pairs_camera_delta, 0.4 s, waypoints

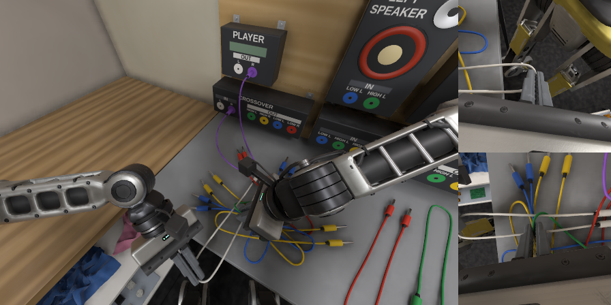R 33 141 407, -43 44 79, 40 -69 60, 7. L -64 232 338, 47 86 20, -74 51 -44, 3. Base. Head 0 49. Camera 1242, 0 -66 -75

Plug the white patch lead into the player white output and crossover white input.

R: position x=+0 y=+0 z=+0 rotation rx=-0.1 ry=+0.0 rz=+0.0 grip=-7 | L: position x=-38 y=+5 z=-24 rotation rx=-5.5 ry=+12.0 rz=+7.5 grip=-3 | base forward=+0 left=+0 turn_left=+0.0
